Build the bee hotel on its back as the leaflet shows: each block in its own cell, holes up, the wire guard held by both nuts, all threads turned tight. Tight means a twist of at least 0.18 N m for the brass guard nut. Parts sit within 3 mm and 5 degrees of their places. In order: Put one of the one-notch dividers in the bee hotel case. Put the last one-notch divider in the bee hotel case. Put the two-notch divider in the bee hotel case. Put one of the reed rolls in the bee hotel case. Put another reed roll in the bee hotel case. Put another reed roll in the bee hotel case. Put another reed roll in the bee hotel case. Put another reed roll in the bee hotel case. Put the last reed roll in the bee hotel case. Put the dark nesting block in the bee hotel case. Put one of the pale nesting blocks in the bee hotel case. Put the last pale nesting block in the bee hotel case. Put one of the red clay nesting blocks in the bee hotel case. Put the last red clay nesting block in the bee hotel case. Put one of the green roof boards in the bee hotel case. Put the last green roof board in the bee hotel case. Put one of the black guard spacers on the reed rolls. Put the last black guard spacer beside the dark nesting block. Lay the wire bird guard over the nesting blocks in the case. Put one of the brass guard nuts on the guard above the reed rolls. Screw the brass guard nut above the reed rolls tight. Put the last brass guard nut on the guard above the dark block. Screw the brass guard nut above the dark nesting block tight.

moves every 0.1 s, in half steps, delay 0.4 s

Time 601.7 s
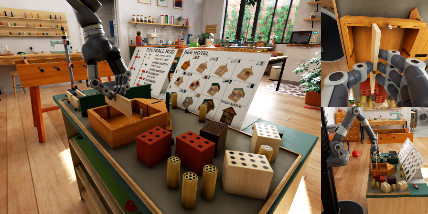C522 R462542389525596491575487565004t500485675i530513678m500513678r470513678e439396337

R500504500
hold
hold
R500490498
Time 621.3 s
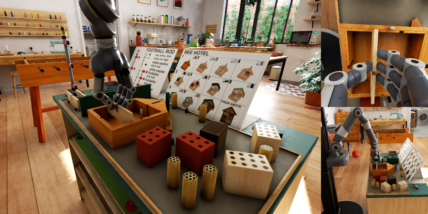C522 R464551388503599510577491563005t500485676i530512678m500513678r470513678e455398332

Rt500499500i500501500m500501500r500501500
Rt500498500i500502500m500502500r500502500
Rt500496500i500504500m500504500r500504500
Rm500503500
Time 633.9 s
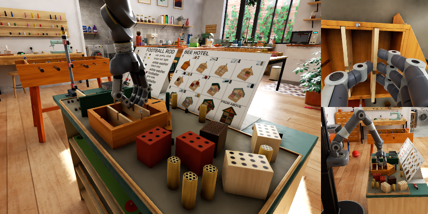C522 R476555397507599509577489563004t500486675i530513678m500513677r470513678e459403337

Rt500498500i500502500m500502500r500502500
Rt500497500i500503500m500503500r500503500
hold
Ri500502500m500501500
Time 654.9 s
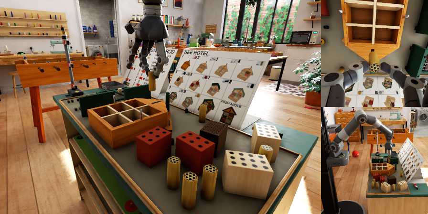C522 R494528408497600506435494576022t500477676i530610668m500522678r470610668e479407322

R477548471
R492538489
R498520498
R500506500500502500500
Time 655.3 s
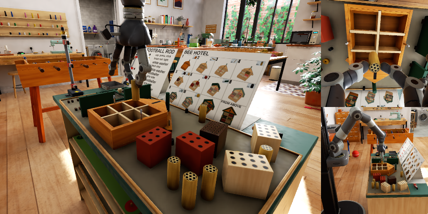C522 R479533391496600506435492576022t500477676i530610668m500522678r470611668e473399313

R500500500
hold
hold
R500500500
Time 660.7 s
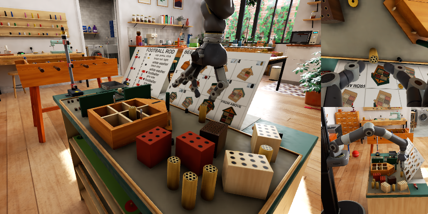C522 R542547402496600503433495574039t500468676i530623658m500530678r470624657e499433324

R498538500t500503499i500502498m500496499r500499501
R500534500t500506499i500499500m500492498r500494505
R502524500t500499500i500504496m500501500r500500499
R500514498t500499501i500503497m500503501r500505496
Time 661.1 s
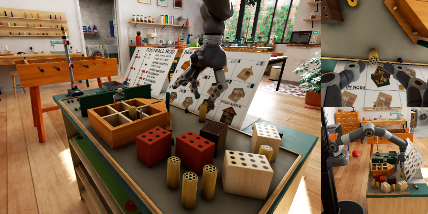C522 R542550402497600503433496574036t500469676i530622659m500528678r470624657e499434324

Ri500503497r500509492
Ri500503497m500502501r500505496
Rt500504500i500507494m500497500r500503497
Rt500505500m500496500
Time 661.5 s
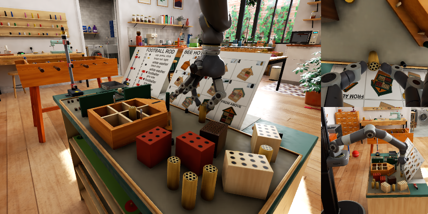C522 R542557402497600503433496574026t500473675i530618663m500523676r470618663e501438326

Rt500505500m500496500
Rt500501500m500500501
Rt500505499i500499500m500493498r500498502
Rt500510497i500495504m500484495r500493506
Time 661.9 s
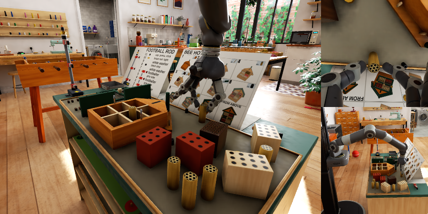C522 R542557402497600503433496574033t500471676i530616664m500527678r470623658e501438326

R500498500t500513496i500492507m500480493
R500488500t500511496i500493506m500484494r500492506
R500476500t500510497i500494504m500487496r500492506
R500470500t500508497i500495504m500489496r500492506
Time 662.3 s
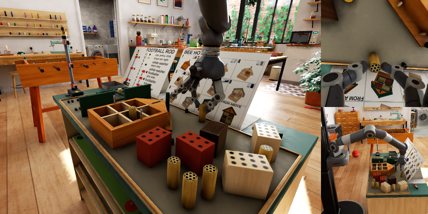C522 R542557402497600503433496574025t500475676i530624658m500523678r470624657e501438326

R500474500t500507498i500495503m500490497r500492505
R500484500t500506498i500494504m500491497r500492505
Rm500492497r500492505
Ri500495503m500493498r500492505
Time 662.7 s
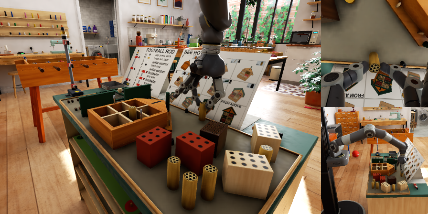C522 R542555402497600503433496574020t500477675i530612667m500521677r470615665e500437325

Rt500505499i500498501r500493504
R500498500r500496502
R498484498i500499500
R494466499m500493498r500499500
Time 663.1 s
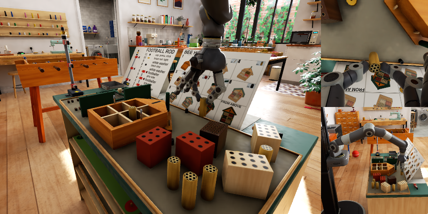C522 R542551402497600503433496574021t500477676i530606671m500521678r470605671e499435325

R481444495500502500500t500504498m500494498
R464432491t500504499i500499500m500495499r500502499e480446475
R441438485t500503499i500500499r500504498
R422454480i500502499r500505497
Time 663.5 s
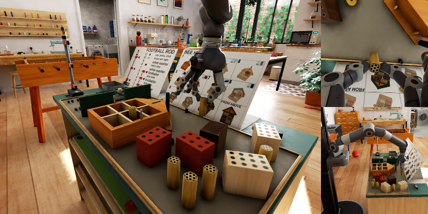C522 R542551402497600503433496574021t500477676i530604673m500521678r470599675e499434324

R409474478500502500500i500503498r500505497
R405488479i500504498m500495499r500504497
R403496477i500503498m500496499r500504498
R403500477498502502500i500504498r500504498
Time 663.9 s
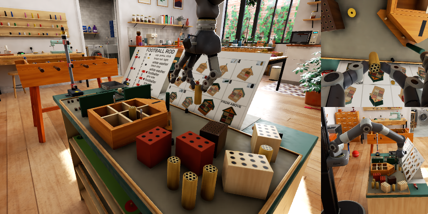C522 R534537399497600504433496574022t500477676i530602673m500522678r470600674e494422319

R403500475t500502499i500504498r500505498
R405498477i500505497m500497499r500504497
R405500477500502502500i500504497r500504497
R405502477i500504497
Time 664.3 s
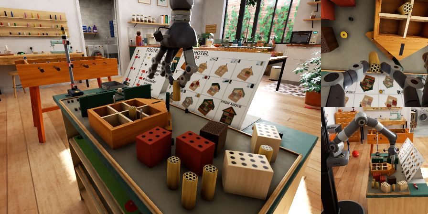C522 R513533394498600504434496575022t500477676i530605671m500522678r470605671e485409315

R407502478t500503499i500502499m500496498e465474493
R416504481i500499501m500495498r500499501e469480495
R443512485t500504499i500496502m500494498r500497502e480490503
R470516493t500505499i500495503m500492498r500494504e495498507
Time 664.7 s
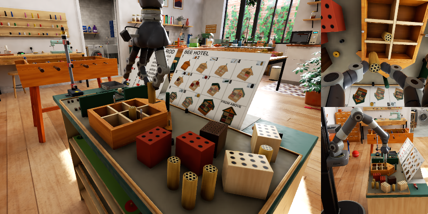C522 R491533389498600504435496576023t500476676i530611668m500522678r470610668e476400313

R489512498t500506498i500493504r500493504e503502504
Ri500492505r500492505e504502499
Ri500492505r500493504
Rt500504499i500494503m500493498r500494503
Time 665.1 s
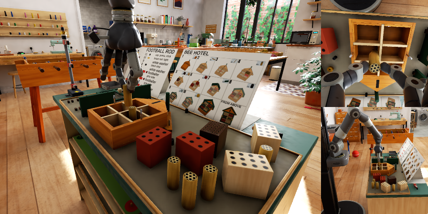C522 R475534385498600504435495576022t500476676i530612667m500522678r470612667e469396312

Ri500498501m500494498r500498501
R502500500502502502500t500503499i500502499r500502499
R502500500505502503500i500504498r500504498
R502502498504500501500i500505497m500495498r500504498
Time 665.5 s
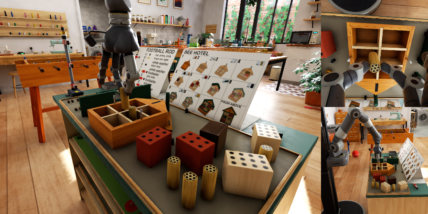C522 R472536384497600504435495576021t500477675i530602673m500522678r470603673e469396313

R500504500r500504498
R500510500i500503498r500503498
R500516500t500504499m500493498r500501499
R500512500t500505499i500498501m500492498r500498501
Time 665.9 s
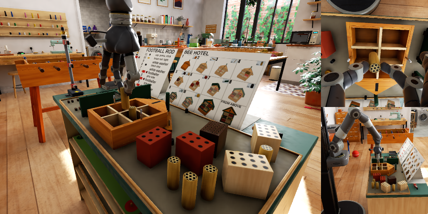C522 R473536384496600505436493577022t500477676i530602673m500522678r470602673e470396312

Ri500495503r500496502
Ri500494503r500495503
Rm500493498
R500502500t500503499i500501500m500495499r500499500
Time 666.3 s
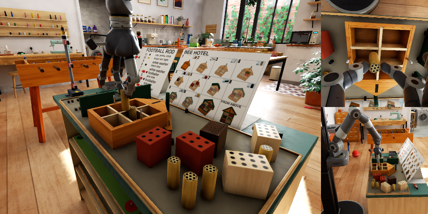C522 R473538384496600506436493577022t500477676i530606671m500522678r470605671e470397313

R500510500i500505498m500496499r500504498
R500522500t500502499i500507496m500497499r500507496
R500532502i500507495r500509495
R499540504i500508495m500497499r500508495
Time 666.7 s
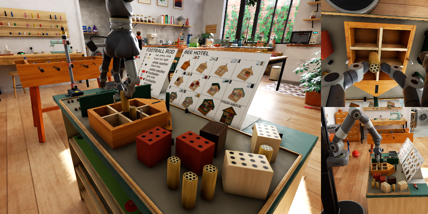C522 R473539384496600506436493577021t500477676i530600673m500522678r470601673e471397313

R498544502i500507495r500507495
R498542502i500504497m500496498r500504497
R498534500t500503499i500501500m500495498r500501499
R498526500t500502499i500499501m500496499r500499501
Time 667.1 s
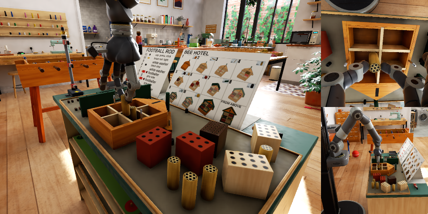C522 R473542384496600506436493576022t500477676i530606671m500522678r470605671e472399316

R500514500t500501500i500499501m500499500r500499501
Rt500499500i500499500m500501500
Rt500498500m500502500
Rt500496500m500504500
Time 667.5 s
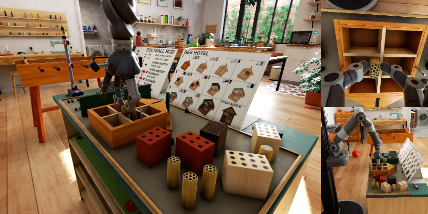C522 R472553385496600506436493577022t500477676i530613666m500522678r470613666e475404322

hold
Rt500497500i500504497r500504497
Rt500498500i500508494r500508494
Ri500509494r500510492
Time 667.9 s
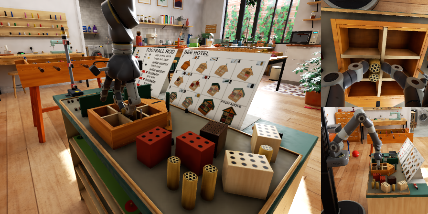C522 R472555385496600506436493577025t500476676i530612667m500524678r470612667e476405323

Ri500507495r500508493
Ri500505496r500505496
Rr500503497
Ri500504496
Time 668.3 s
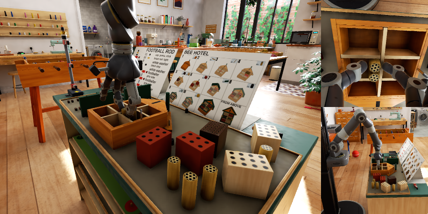C522 R472555385496600506436493577031t500472676i530615664m500527678r470615665e476405323

R500496500t500496500m500503500r500501499
R500484500500498500500
R501468496i500505496
R513450480498492500500
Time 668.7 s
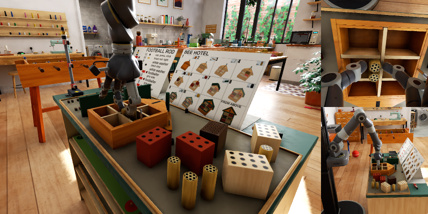C522 R472555385496600506436493577032t500472676i530621660m500527678r470624658e476405323

R524440460498486500500i500503497
R537452438500484500500
R544470422498482500500
R547486416498480500500
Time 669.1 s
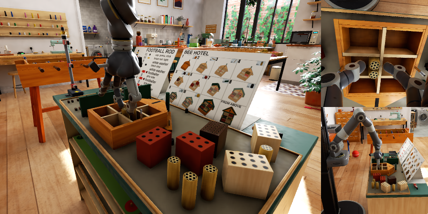C522 R472551384496600506435493576038t500468676i530622660m500529678r470625657e474403320

R549496415498478500500
R549500413498478500500e510496436
R549500413498478498500e508498438
R551500415498480498500e503498443
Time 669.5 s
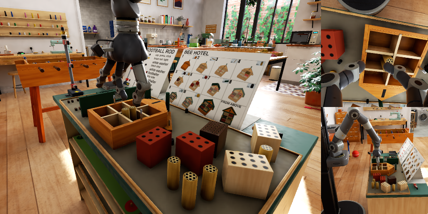C522 R480540372496600505426494567039t500468676i530625657m500530678r470625657e473396305

R549502415498480500500
R549504413498480500500
R549506413498480498500
R546514420498482498500
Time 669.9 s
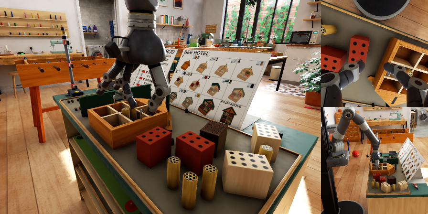C522 R489540355495600504417494555039t500468676i530625657m500530678r470625657e474394290

R540524431498486498500
R527530455498490498500
R513528478500494498500
R503516493
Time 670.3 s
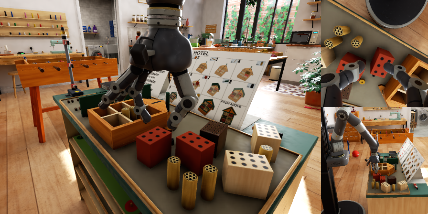C522 R502541333495600503408495539039t500468676i530625657m500530678r470625657e474395278

hold
R500500500498500500500
hold
hold
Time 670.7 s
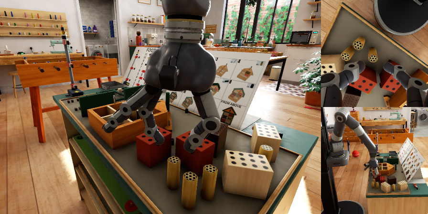C522 R508547322496600502405495531039t500468676i530625657m500530678r470625657e478398272

R498510500t500501500m500499500
R498522502t500504499i500498502m500494498r500498502
R500534502t500503500i500500501m500498500r500500501
R500538502t500504499i500498501m500495499r500499501
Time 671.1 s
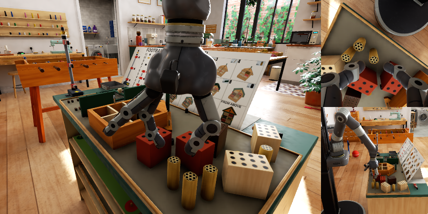C522 R509547322496600501405496531039t500468676i530625657m500530678r470625657e479399273

R498534500t500499500i500500499m500501501r500500499
R500524500t500499500i500501499r500501499
R500512500t500499501r500505496
Rr500505496
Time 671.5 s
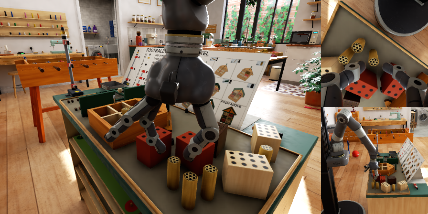C522 R509552323496600501405495531033t500470676i530624657m500526677r470624657e482401274

Ri500504496r500502498
Rt500504500i500502498m500496500
Rt500506500i500502498m500495500
Rt500506500m500495500
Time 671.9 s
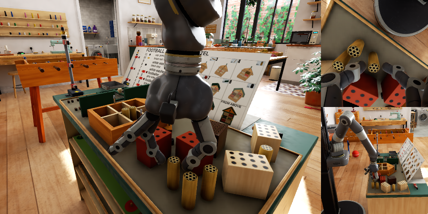C522 R508558323496600501405495531034t500470676i530621660m500527678r470623659e486404276

Rt500504499m500495499r500502498
Rt500508497i500499500m500488496r500499500
Rt500507498i500494505m500490497r500494505
R500498500i500492506r500492506
